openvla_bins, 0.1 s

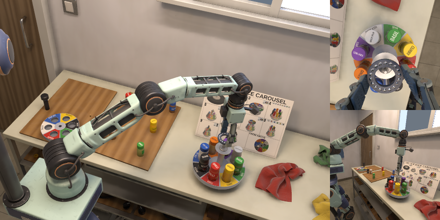R 261 111 1439, -7 73 68, 13 68 -72, 68. Base. Camera 1302, 6 -73 -68

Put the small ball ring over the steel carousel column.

128 128 128 128 128 128 115 128 128 128
